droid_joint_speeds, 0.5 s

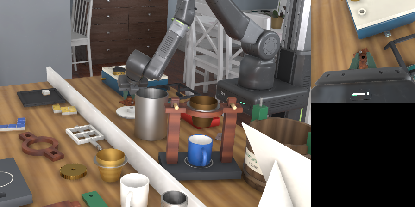R joints 1 59 89 -49 53 -39, 560 -187 812, -15 -60 -79, -97 25 -1, 21. Torso joints 453. Base. Camera 1314 1323 1403, -47 -81 -34, -87 49 4

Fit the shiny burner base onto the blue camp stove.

[0.00, 0.00, 0.00, 0.00, 0.00, 0.00, 0.61, 0.000, 0.000, 0.000, 0.000]
